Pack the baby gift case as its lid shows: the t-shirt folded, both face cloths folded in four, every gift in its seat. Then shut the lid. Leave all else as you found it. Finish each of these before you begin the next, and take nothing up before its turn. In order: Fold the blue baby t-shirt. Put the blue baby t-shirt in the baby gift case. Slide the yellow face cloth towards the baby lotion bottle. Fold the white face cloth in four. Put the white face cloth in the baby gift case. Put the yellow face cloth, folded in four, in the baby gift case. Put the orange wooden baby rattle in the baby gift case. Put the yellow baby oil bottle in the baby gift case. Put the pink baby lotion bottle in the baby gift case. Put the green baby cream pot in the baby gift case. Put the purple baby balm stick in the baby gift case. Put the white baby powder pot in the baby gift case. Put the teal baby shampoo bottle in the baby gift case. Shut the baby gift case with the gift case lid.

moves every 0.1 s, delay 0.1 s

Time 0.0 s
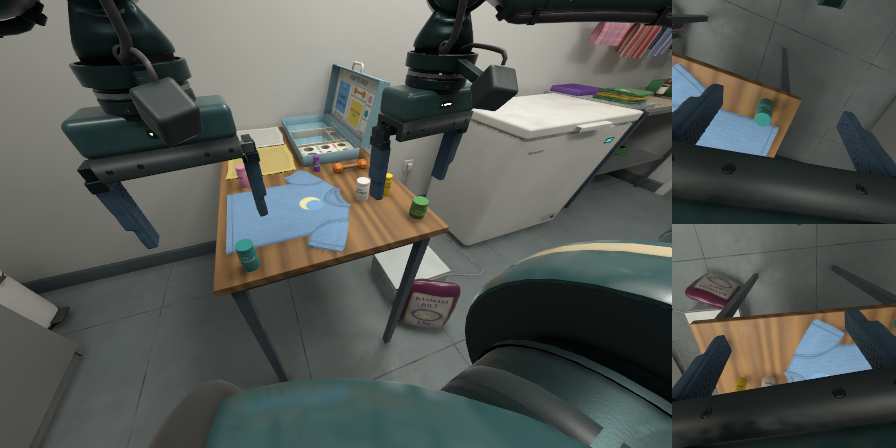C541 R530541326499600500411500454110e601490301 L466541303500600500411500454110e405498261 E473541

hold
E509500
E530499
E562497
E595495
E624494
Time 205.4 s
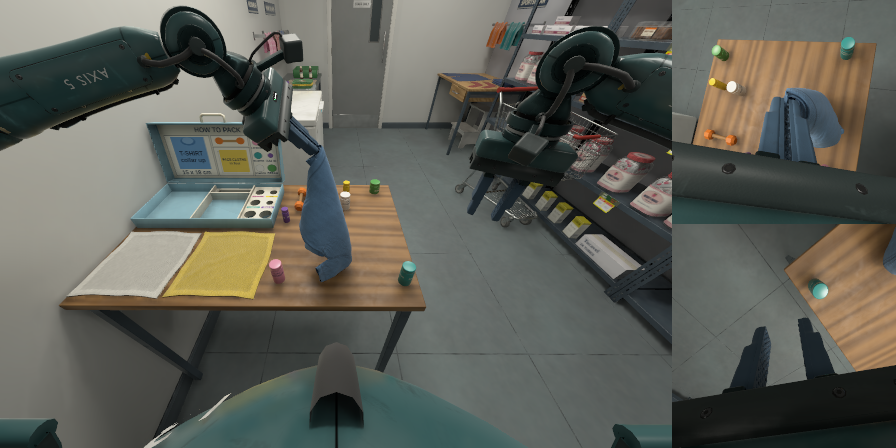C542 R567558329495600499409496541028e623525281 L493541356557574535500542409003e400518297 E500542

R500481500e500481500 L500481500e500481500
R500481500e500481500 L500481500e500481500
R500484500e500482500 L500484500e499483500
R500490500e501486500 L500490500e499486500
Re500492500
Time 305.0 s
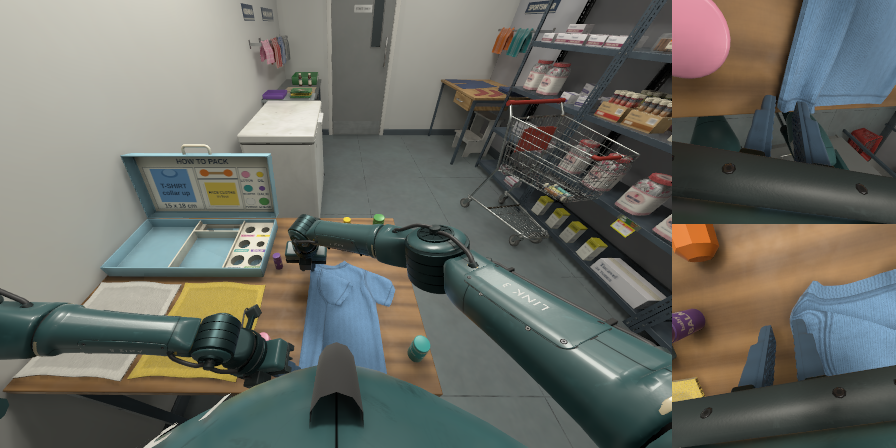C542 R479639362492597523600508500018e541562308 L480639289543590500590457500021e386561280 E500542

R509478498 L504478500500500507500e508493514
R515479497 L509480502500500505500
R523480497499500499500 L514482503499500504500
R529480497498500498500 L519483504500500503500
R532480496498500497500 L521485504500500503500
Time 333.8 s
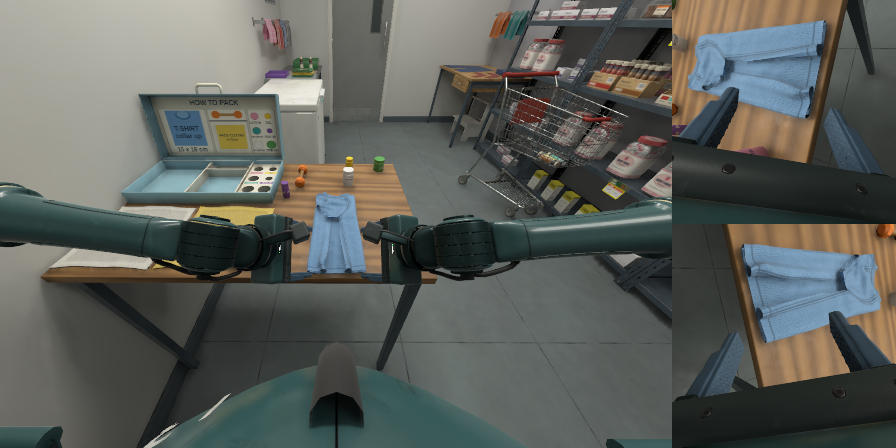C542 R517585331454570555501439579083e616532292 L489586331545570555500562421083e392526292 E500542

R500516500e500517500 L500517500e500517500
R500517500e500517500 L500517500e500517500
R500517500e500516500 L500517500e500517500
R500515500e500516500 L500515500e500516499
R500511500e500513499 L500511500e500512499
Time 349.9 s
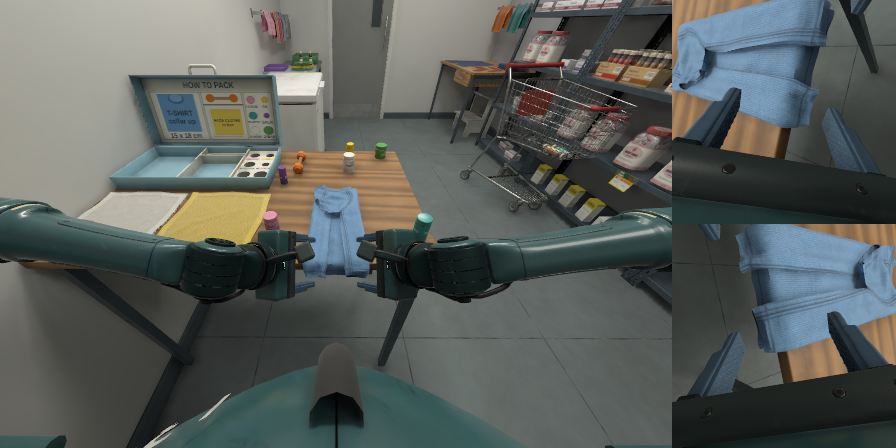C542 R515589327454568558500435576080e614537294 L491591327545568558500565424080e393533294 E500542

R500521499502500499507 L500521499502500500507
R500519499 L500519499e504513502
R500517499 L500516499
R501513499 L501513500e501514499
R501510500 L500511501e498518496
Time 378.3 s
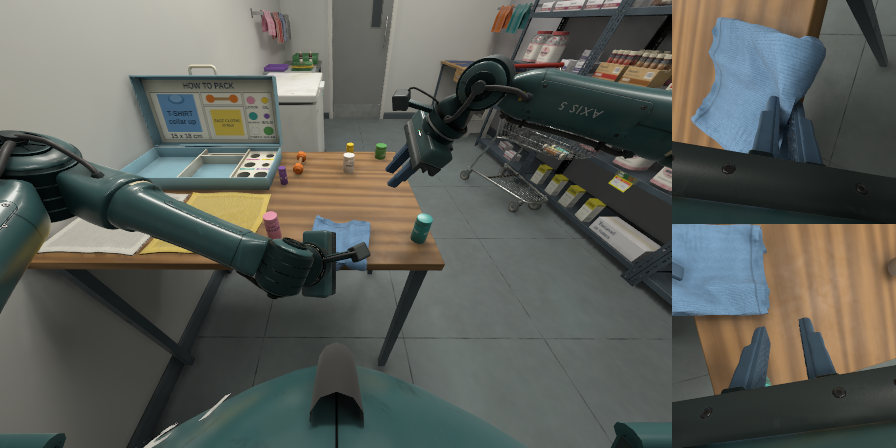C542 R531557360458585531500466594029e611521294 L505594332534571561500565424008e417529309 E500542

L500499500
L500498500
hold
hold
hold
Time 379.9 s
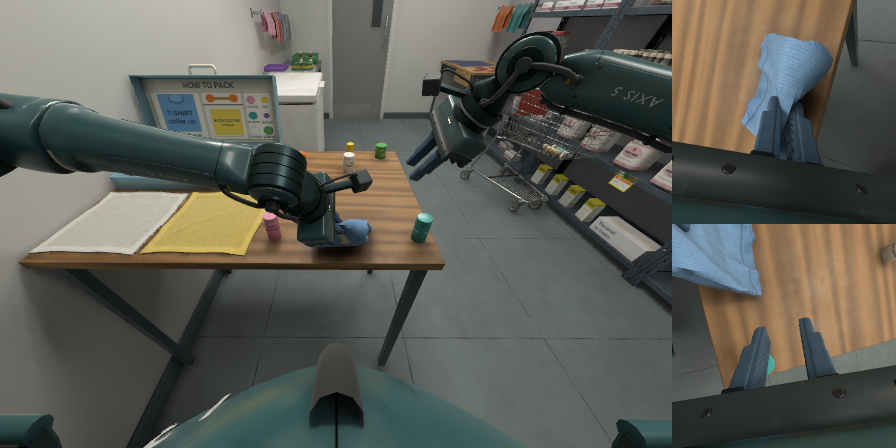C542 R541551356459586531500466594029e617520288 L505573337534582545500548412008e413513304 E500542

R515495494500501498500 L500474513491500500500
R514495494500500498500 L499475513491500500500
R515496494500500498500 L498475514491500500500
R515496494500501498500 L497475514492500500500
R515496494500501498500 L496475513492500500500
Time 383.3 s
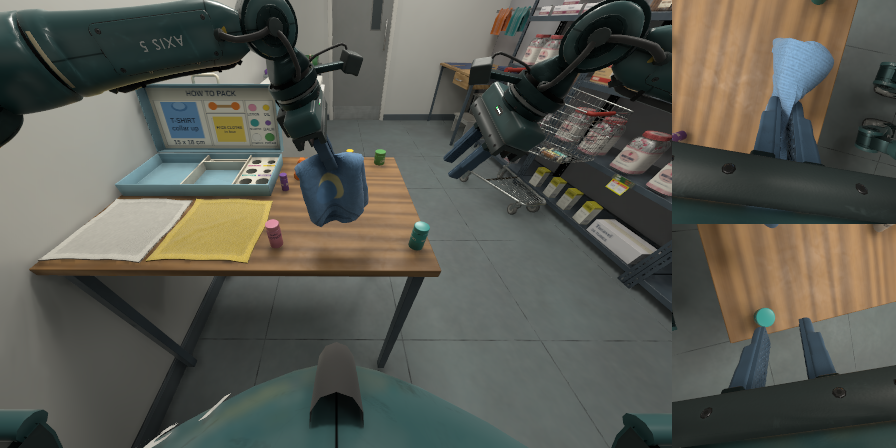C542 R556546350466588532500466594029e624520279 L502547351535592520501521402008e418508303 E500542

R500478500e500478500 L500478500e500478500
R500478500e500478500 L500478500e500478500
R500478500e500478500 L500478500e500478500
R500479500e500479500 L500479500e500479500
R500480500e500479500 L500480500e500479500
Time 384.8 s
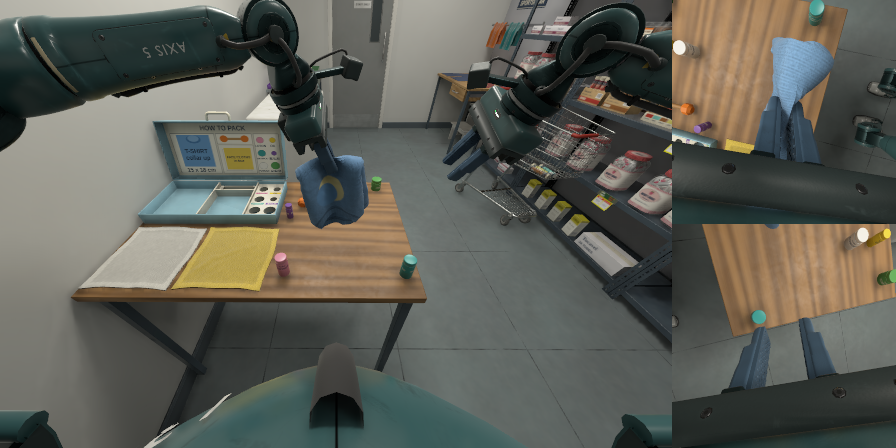C542 R556547350466588532499466594029e624520279 L502549351534592520501521402008e418507304 E500542

hold
hold
B501501500
B507504500
B516509500
B528516499
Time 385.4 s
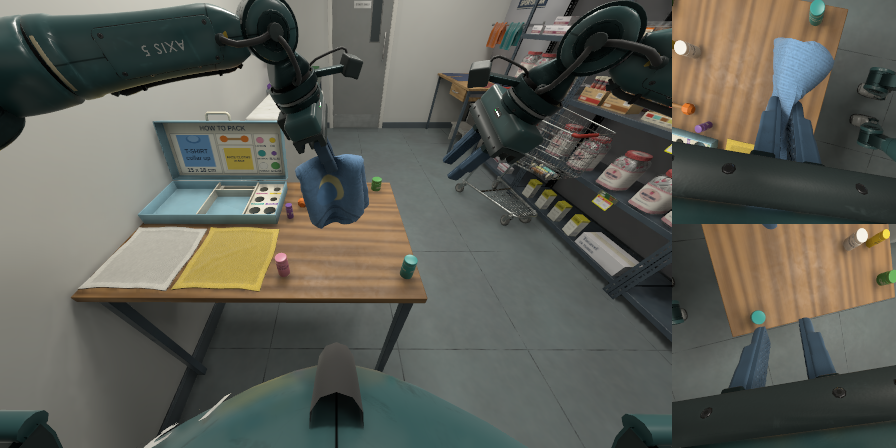C542 R556547350465588532500466594029e623520279 L502548351534592520501521402008e417507304 E500542

B538522499
B546527499
B552529499
B555531499
B556532499
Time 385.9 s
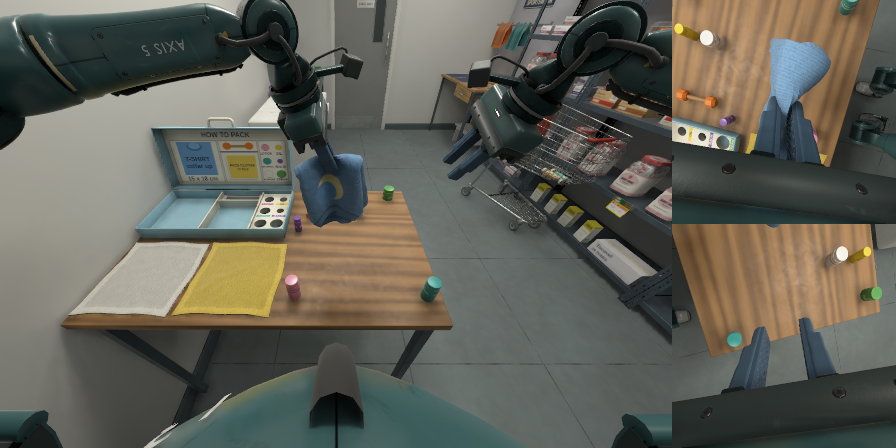C542 R556547350465588532500466594029e624520279 L502548351534592520501521402008e418507304 E500542

B553531499
B549528499
B543525499
B535520499
B525514499
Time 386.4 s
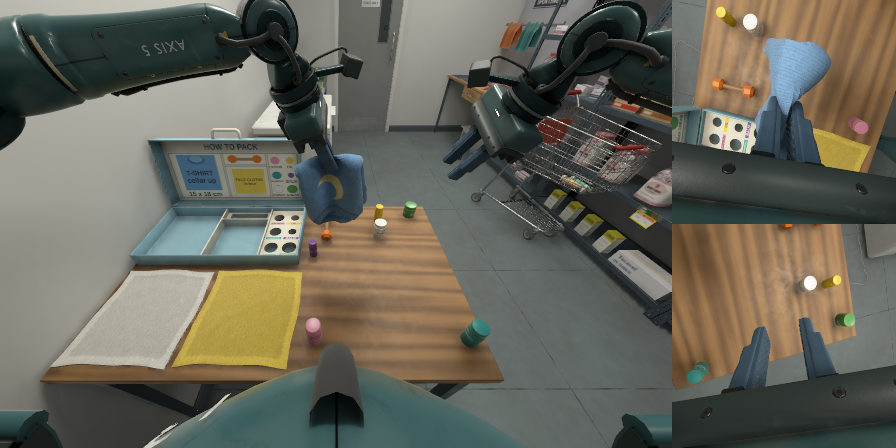C542 R556547350466588532500466594029e624519279 L502548351535592520501521402008e418507303 E500542

B514507499
hold
hold
hold
L499500500
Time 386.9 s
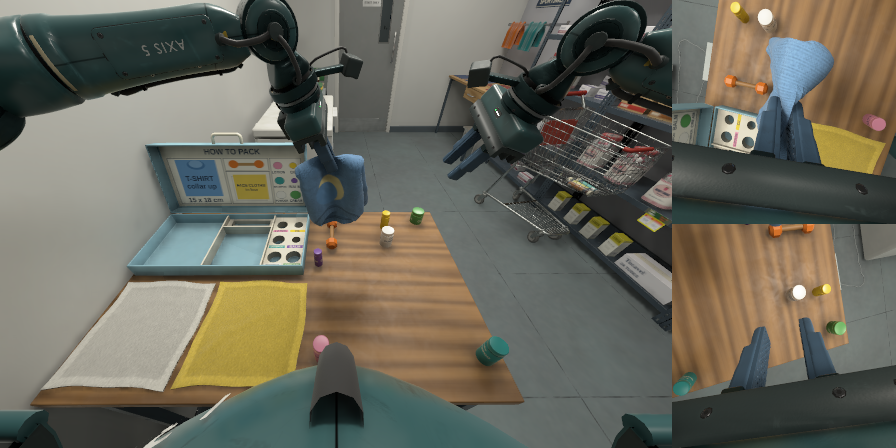C542 R556547350466588532500466594029e624520279 L502548351535592520501521402008e417507304 E500542

hold
hold
hold
hold
hold
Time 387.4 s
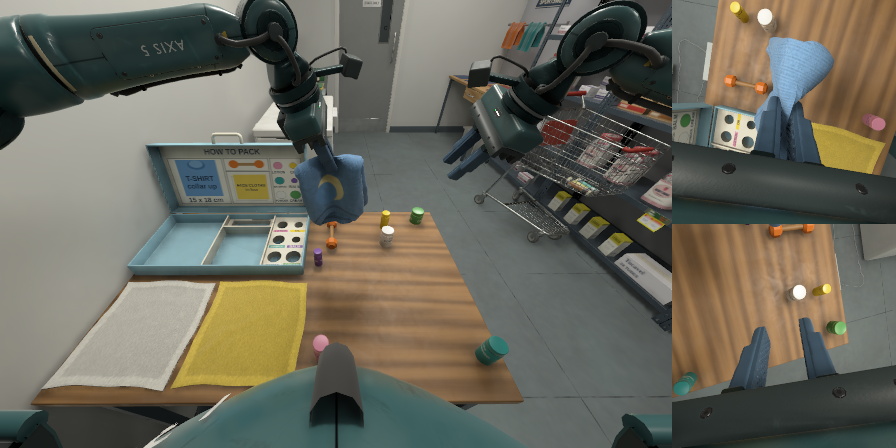C542 R556547350465588532500466594029e624520279 L502548351534592520501521402008e417507304 E500542

hold
hold
hold
hold
hold
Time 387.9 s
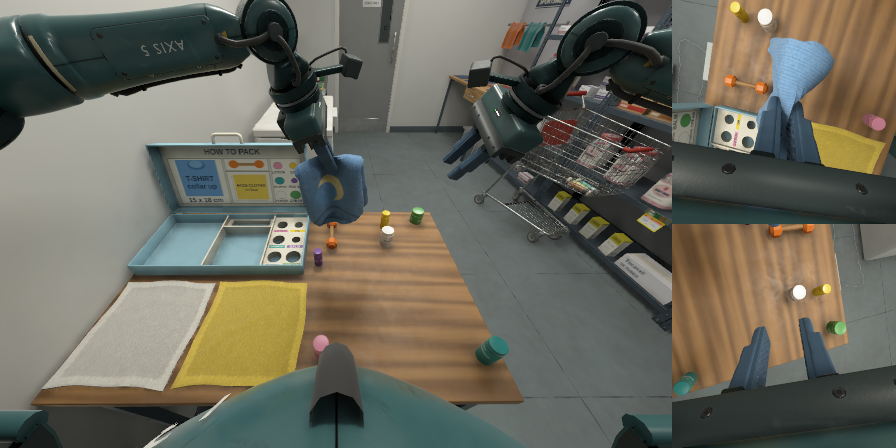C542 R556547350466588532500466594029e624520279 L502548351535592520501521402008e417507304 E500542

hold
hold
hold
hold
hold
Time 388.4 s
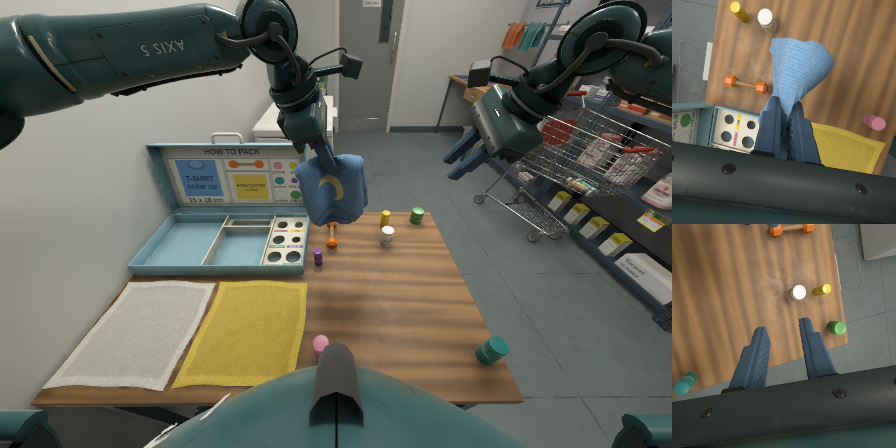C542 R556547350466588532500466594029e624520279 L502548351535592520501521402008e417507304 E500542

hold
hold
hold
hold
hold
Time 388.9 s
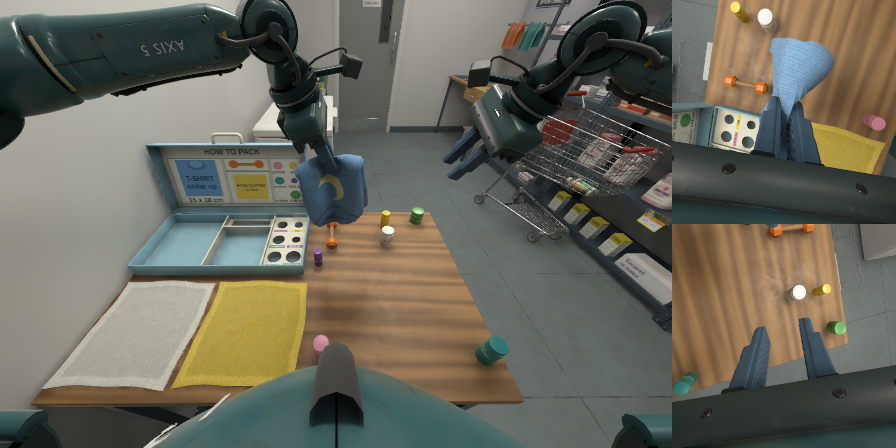C542 R556547350466588532500466594029e624520279 L502548351535592520501521402008e417507304 E500542

hold
hold
hold
hold
hold
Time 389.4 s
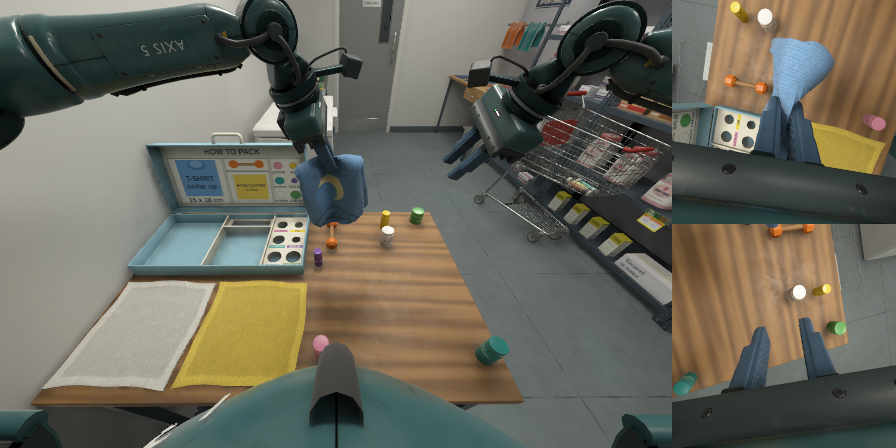C542 R556547350466588532500466594029e624520279 L502548351535592520501521402008e417507304 E500542

hold
hold
hold
hold
hold
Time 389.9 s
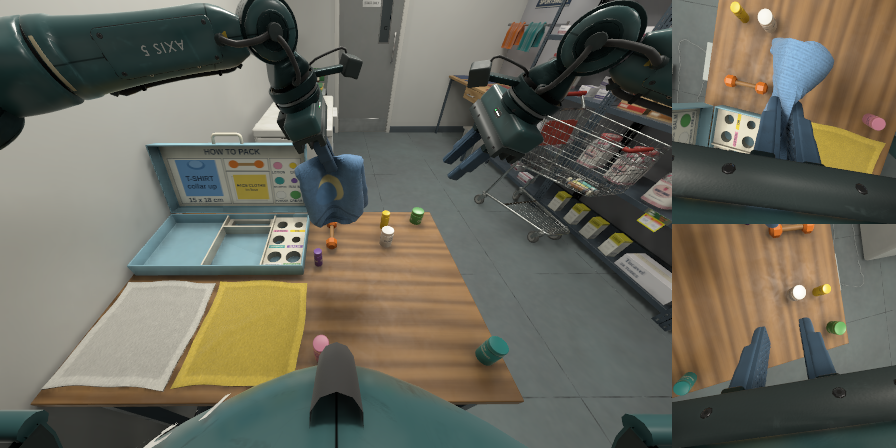C542 R556547350466588532500466594029e624520279 L502548351535592520501521402008e417507304 E500542

hold
hold
hold
hold
hold
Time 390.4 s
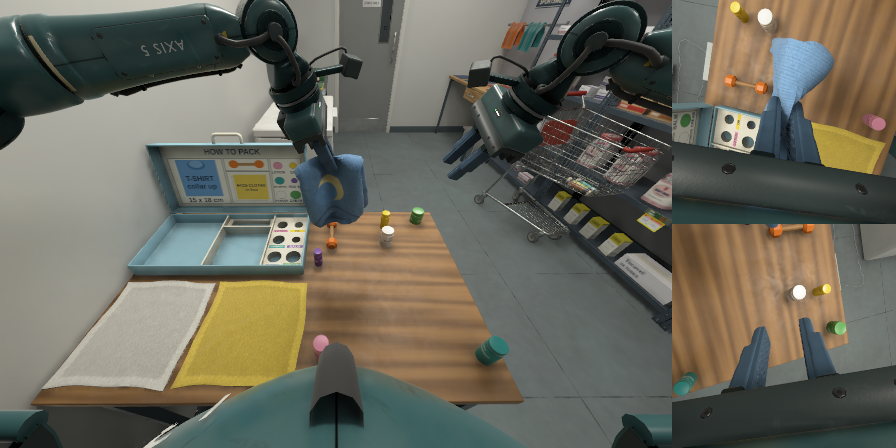C542 R556547350466588532500466594029e624520279 L502548351535592520501521402008e417507304 E500542

hold
hold
L497501500500498500500
L494501501500496500500
L490502502499493499500
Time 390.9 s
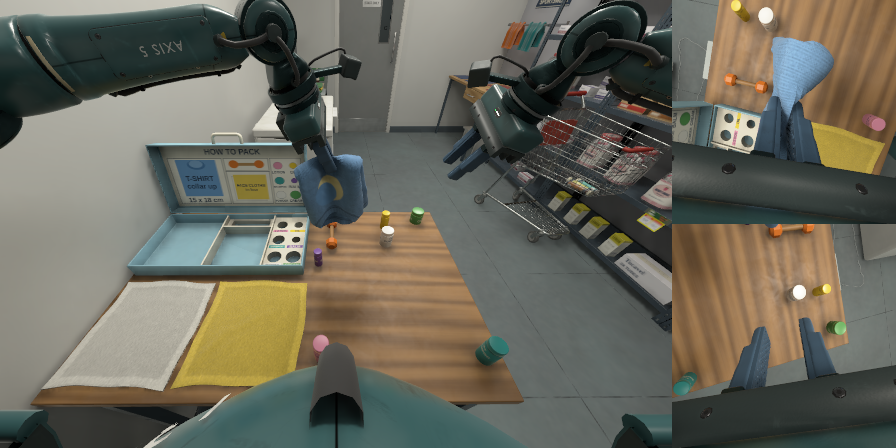C542 R556547350465588532500466594029e624520279 L501548351534592520503521402008e417507303 E500542

L485503502499490499500
L480504503499487499500
L476505504498484498500
L474506504498483498500
L472506504499482498500
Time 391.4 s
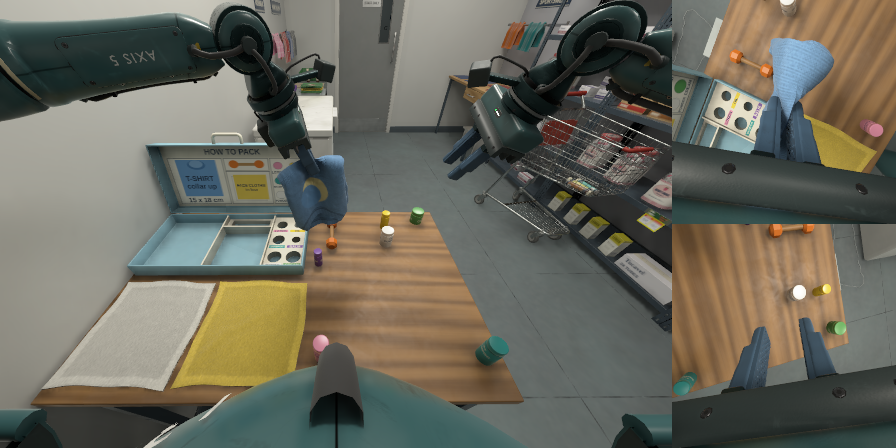C542 R556547350465588532500466594029e624520279 L491550353531591526525518405008e411507300 E500542

L472506504499481498500
L472506504498481498500
L471506504498481499500
L471506504498481499500e487498489
L472506504498482498500
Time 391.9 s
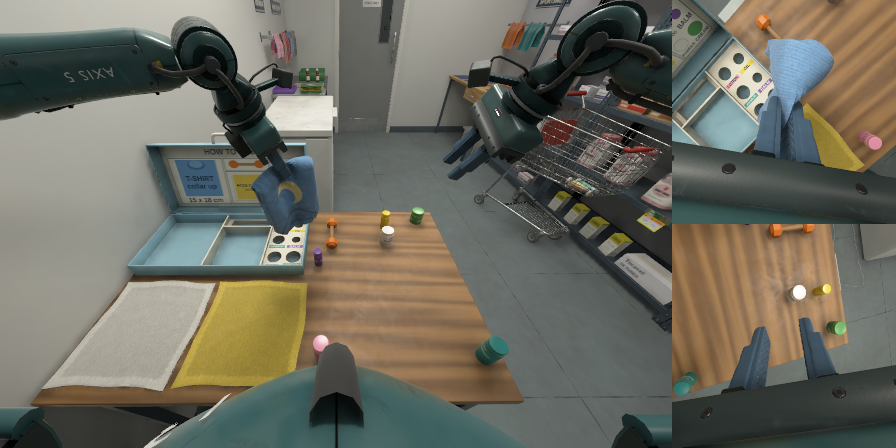C542 R556547350465588532500466594029e624520279 L476554355524591533557515419007e401508295 E500542

L472506504499482498500
L471506504499481498500
L472506504499481498500
L473506505499481498500
L473506506499481498500
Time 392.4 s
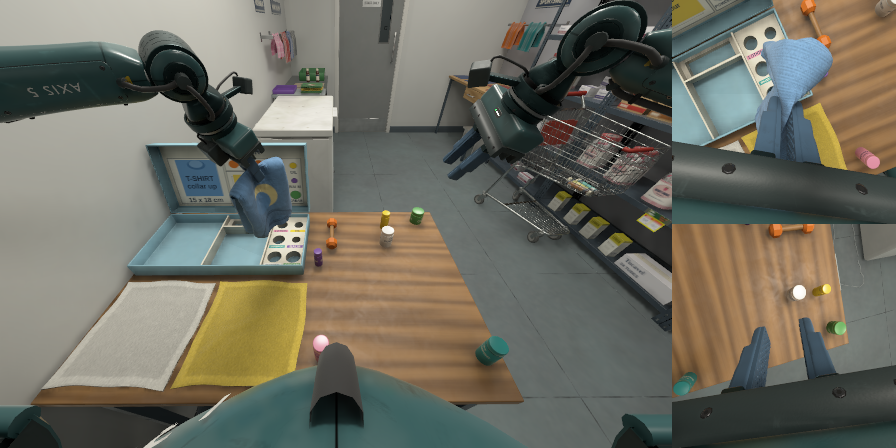C542 R556547350465588532500466594029e624520279 L461557357515591538582510443007e395509289 E500542

L473507507499482497500
L474507508500482497500
L475507509500481497500e494501494
L476507509500481496500e495501495
L476507510501482496500e495502495
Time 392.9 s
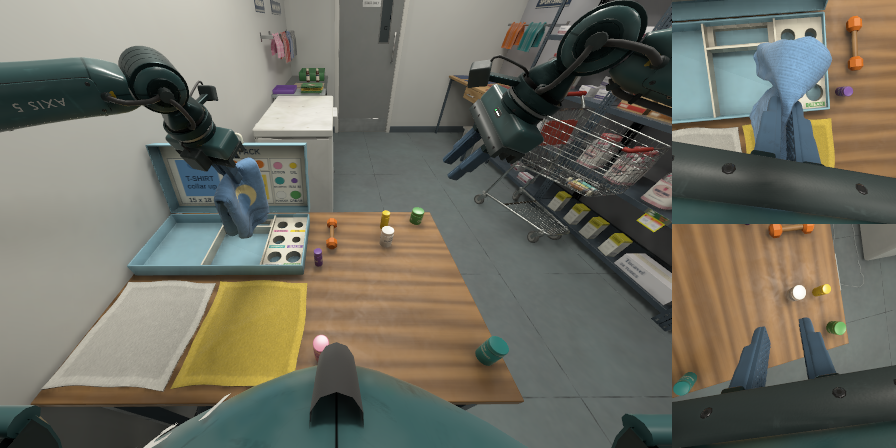C542 R556547350465588532500466594029e624520279 L447561361507591540597504475007e390511286 E500542

L475507510501482496500
L475507510501481496500
L475508510500481496500
L475507510500482496500
L475506509501482497500
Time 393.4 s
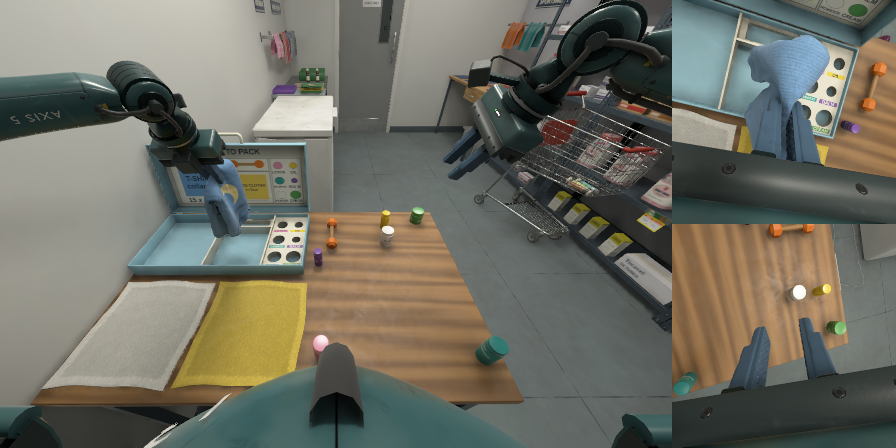C542 R556547350465588532500466594029e624519279 L434565367499591542600497509007e388513284 E500542

L475507509501482497500
L476507509501482496500
L476508510500481496500
L476508510500481496500
L476507509501482496500
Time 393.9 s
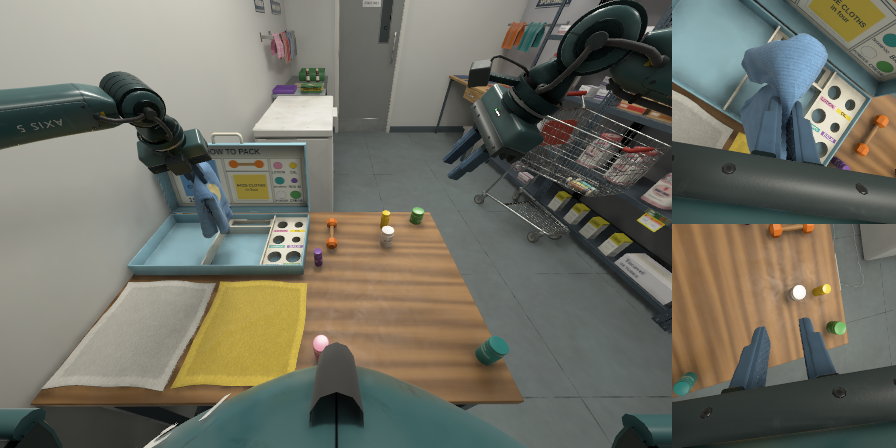C542 R556547350466588532500466594029e624519279 L420569372491591541590490542007e387516284 E500542

L476507510502482496500
L476508510502482495500
L478508511502482495500e502502503
L479507511503482495500e503501504
L479507511503482495500
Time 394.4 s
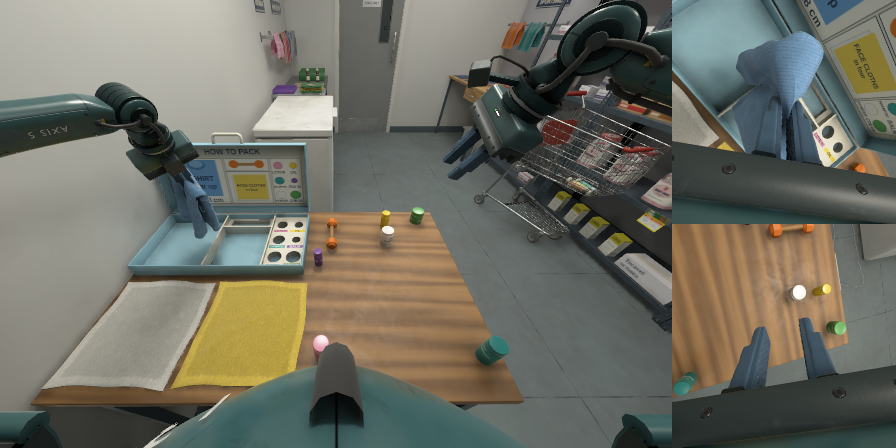C542 R556547350466588532500466594029e624520279 L408573378486590540570481569007e387518285 E500542

L478509511503482494500
L478508512503483494500
L478508512503483494500
L479508511502482495500
L479508511502482495500
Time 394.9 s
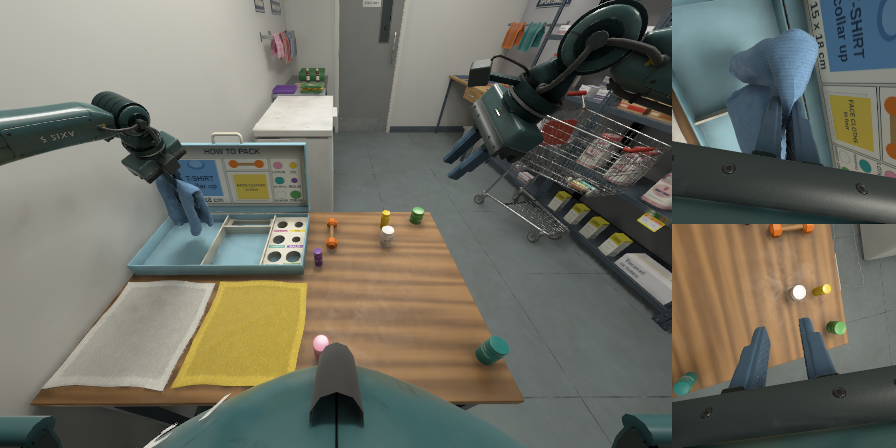C542 R556547350466588532500466594029e624519279 L396577384482590539542471586007e389521288 E500542

L479508511503482494500
L480508511503483494500
L481507510503484495500
L484506509502487496500
L487505507502489497500
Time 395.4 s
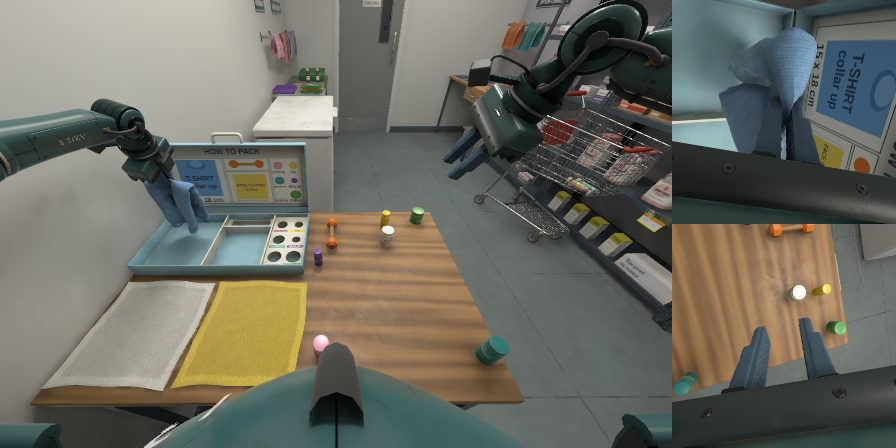C542 R556547350466588532500466594029e624519279 L386581390480591537510464593007e393525294 E500542

L491503505502492498500
L494502503501495499500
L497501501
hold
hold
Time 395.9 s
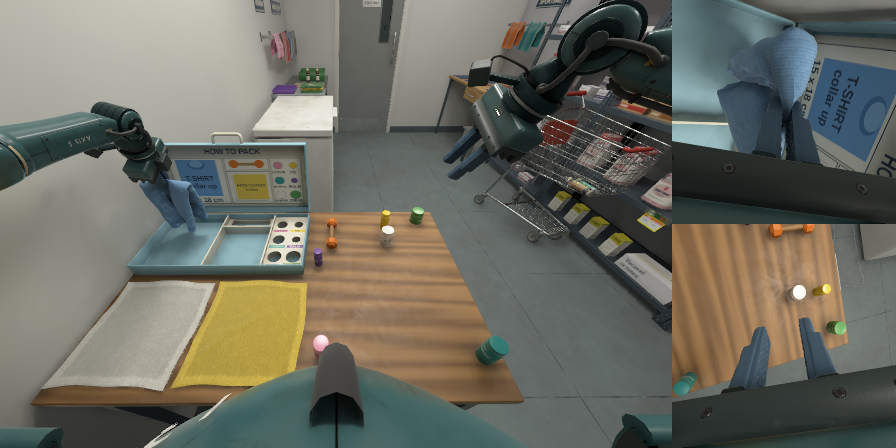C542 R556547350466588532500466594029e624519279 L382583392479591536499463593007e396527296 E500542

hold
hold
L500499500
hold
hold
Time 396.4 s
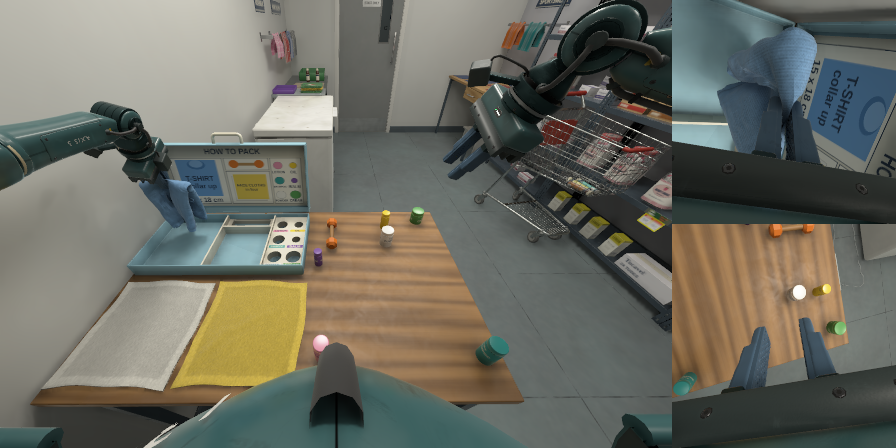C542 R556547350466588532500466594029e624519279 L382583392478591536499463593007e396527296 E500542

hold
hold
hold
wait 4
L500499497498500500500
L500499494497499500500
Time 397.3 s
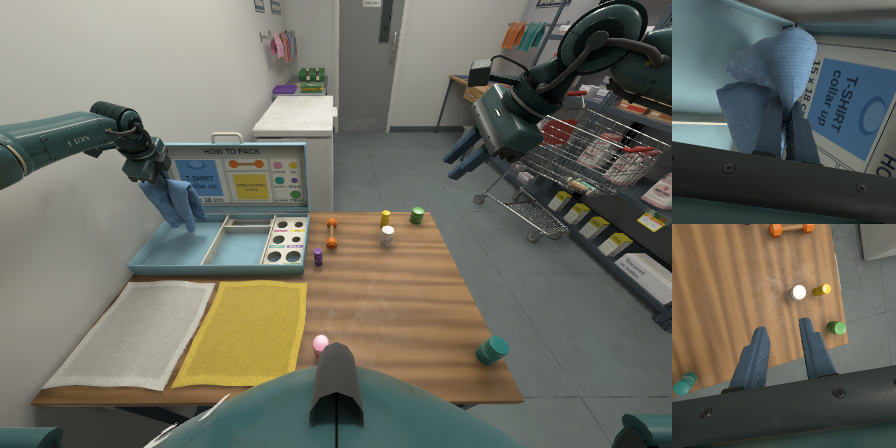C542 R556547350466588532500466594029e624519279 L382583392478591536499463593007e396527296 E500542

L501498490494499500500
L501499485491500500500
L502498481489500500500
L501497477487500500500
L501496475485500500500
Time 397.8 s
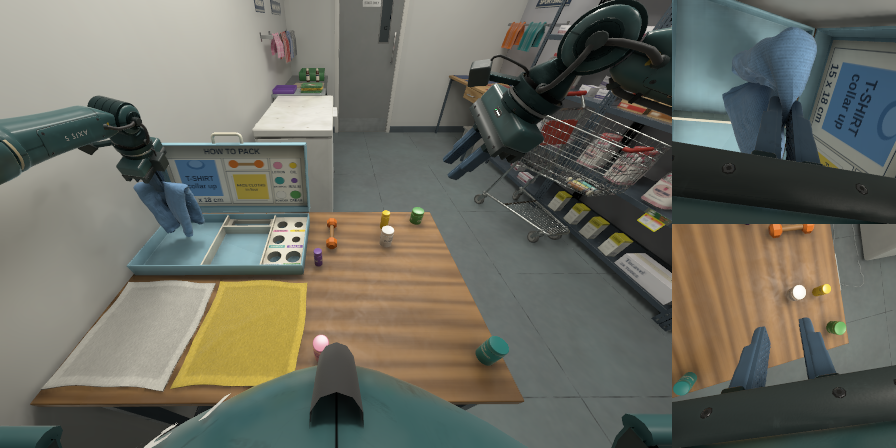C542 R556547350466588532500466594029e624519279 L382582385478594524499475597007e396525296 E500542

L502496474485500501500
L502496474485499501500
L501496474485499500500
L502496475485500500500
L502496476486500501500
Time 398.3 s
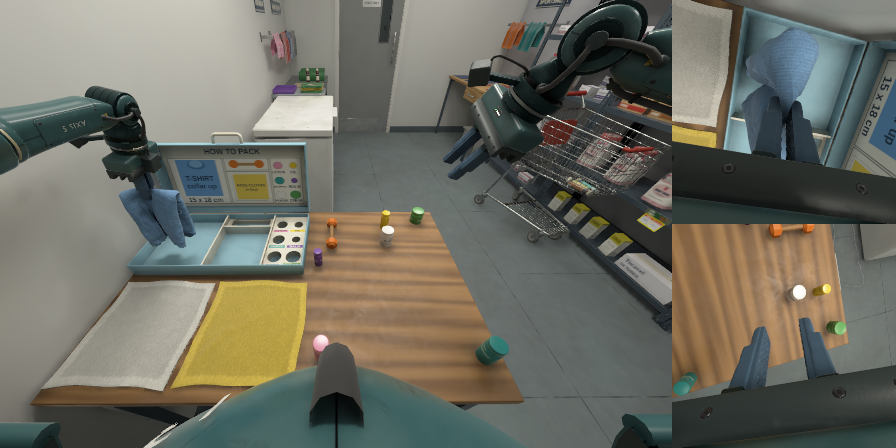C542 R556547350466588532500466594029e624519279 L383580371477597498499501600006e398523297 E500542

L502496480487500501500
L501497483489500500500
L501498488492499500500
L500498492495499500500
L500499496
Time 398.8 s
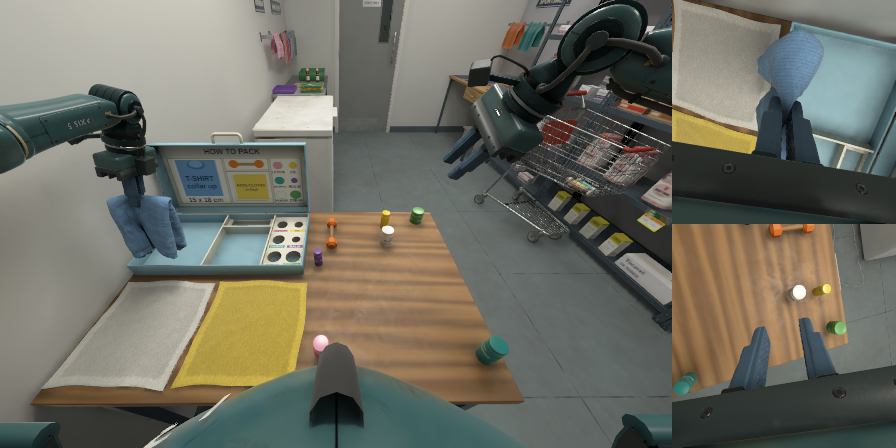C542 R556547350466588532500466594029e624519279 L384578361476595478498522597006e400523298 E500542

hold
hold
hold
hold
hold
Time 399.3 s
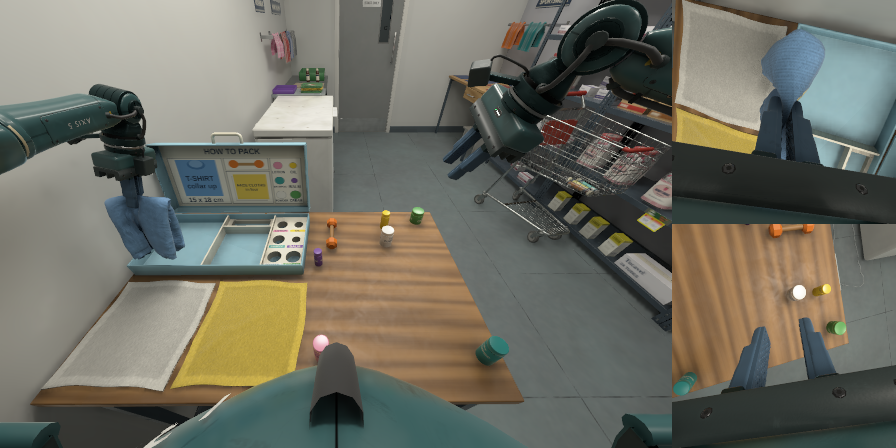C542 R556547350466588532500466594029e624519279 L384578360477594476498524597006e400523298 E500542

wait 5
L500500499
L499500498 B500500499
L496500497 B500500497
L494500495500499500500 B500500494
L493500493500498500500 B500500492
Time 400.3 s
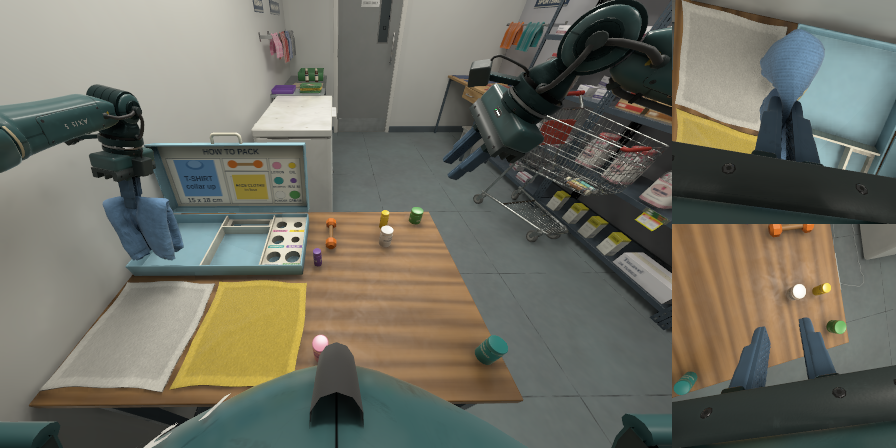C542 R556547350466588532500466594029e624519279 L383578360476594476498524597006e399523297 E500542

L492500491500498500500e492495493 B500500490
L490500489499498500500 B500500489
L488499488500497500500 B500500487
L487500487500497500500 B500501485
L486500485500497500500 B500501483
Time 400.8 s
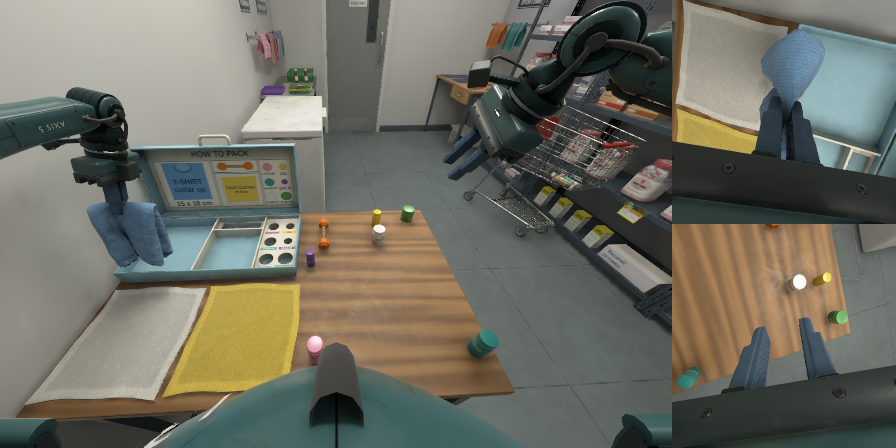C542 R556547350465588532500466594029e623520280 L377578354478594475493524597006e394521293 E500542

L484500483500496500500 B501500482
L484500482500496500500 B501500481
L484500481499496500500 B501501480
L483500479499496500500 B500501479
L481500478500495500500 B500500478
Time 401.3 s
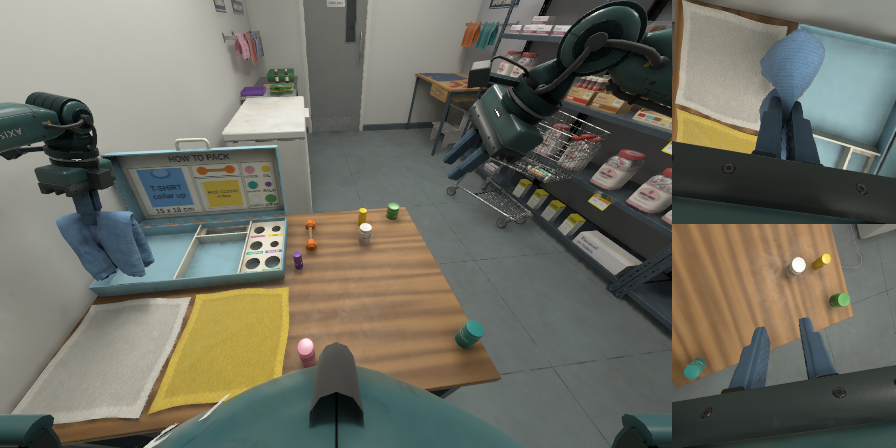C542 R556547350465588532500466594029e623520280 L369578345479594473487524596006e386521284 E500542

L482500477500495500500 B500500477
L483499476500495500500 B501501476
L483500475499495500500 B501501475
L482501475500495500500 B501501475
L483500475500495500500 B500500476
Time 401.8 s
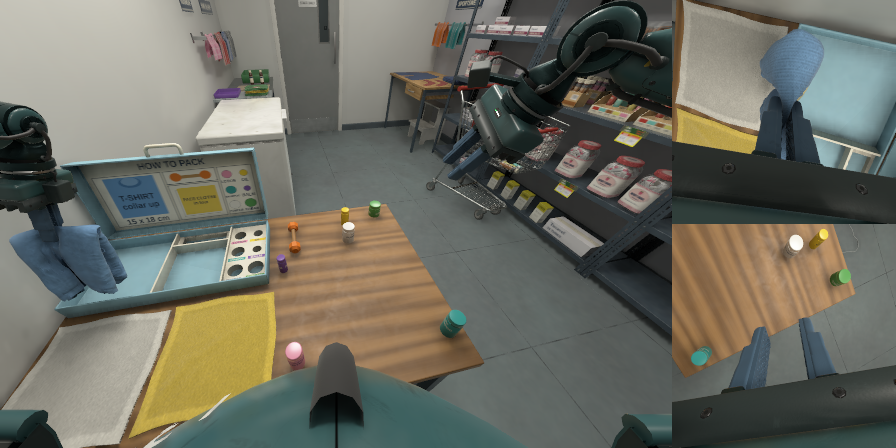C542 R556547350465588532500466594029e623520280 L359578332482594471478524594006e378522273 E500542

L484499475500495500500 B500500476
L485500475499496500500 B501501477
L485501475499496500500 B501501477
L485501476500495499500 B501501477
L487500476500495500500 B500500478
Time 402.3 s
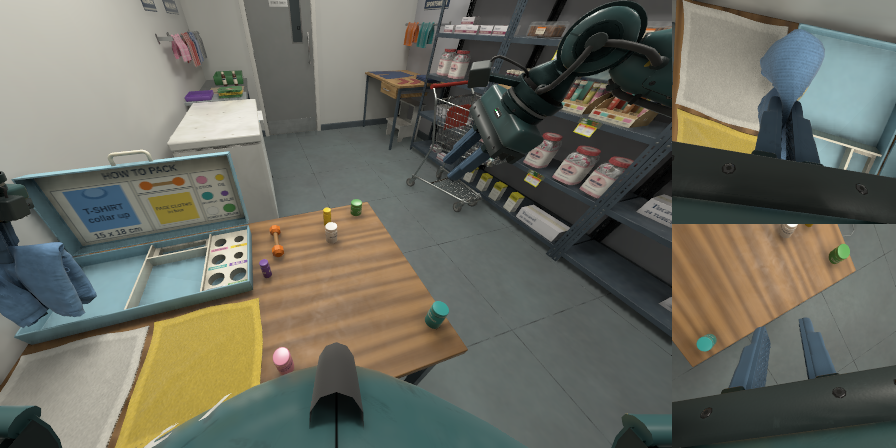C542 R556547350465588532500466594029e623520280 L350579318484594470470525592006e373526261 E500542

L489499477500496500500 B500500479
L489500478499497500500 B500500481
L490500480500497500500 B501501482
L491501481500496500500 B501501483
L492500483500497500500 B500500484
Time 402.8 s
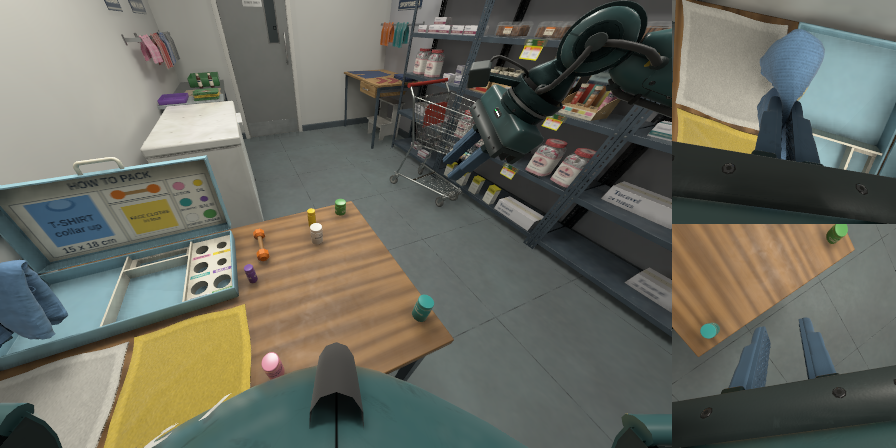C542 R556547350465588532500466594029e623520280 L344578307487594469463524590006e369530250 E500542

L493499485499497500500 B500500486
L494499487 B500500488
L495501489500498500500 B500500490
L496501491 B500500492
L497500493500499500500 B500501494
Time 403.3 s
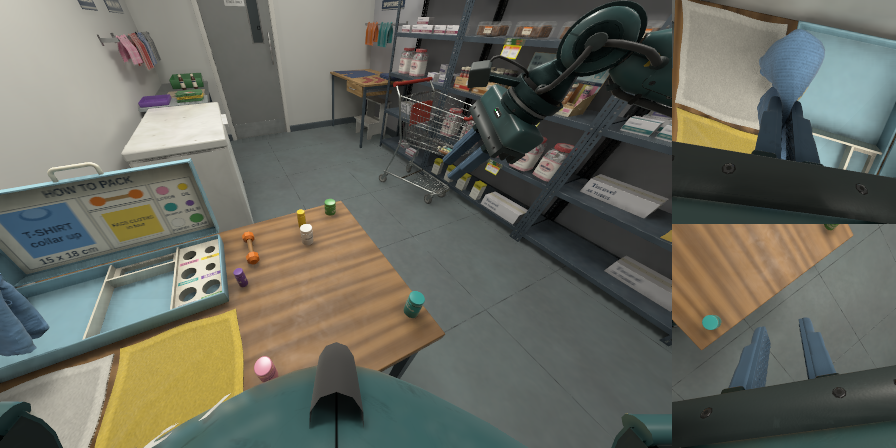C542 R556547350465588532500466594029e624520279 L341578299488594468459524588006e369534245 E500542

L498499496500499500500 B500501496
L499500498
L500500499
hold
hold
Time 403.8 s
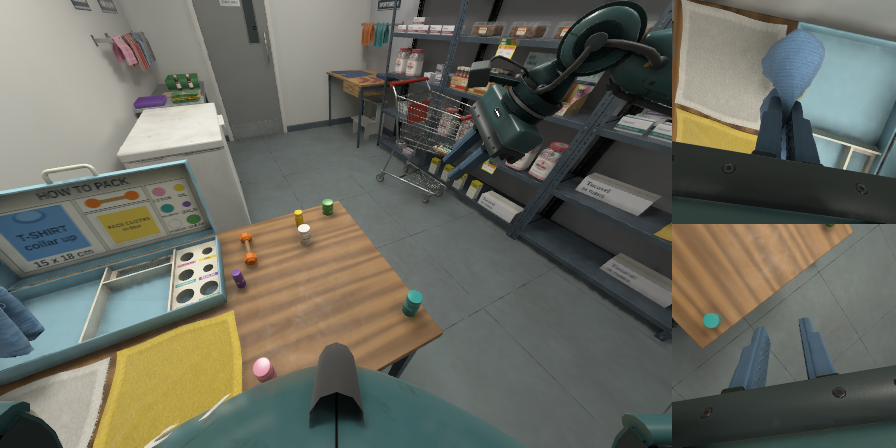C542 R556547350465588532500466594029e624520279 L340578298488594469458524588006e368535243 E500542

hold
hold
hold
hold
hold
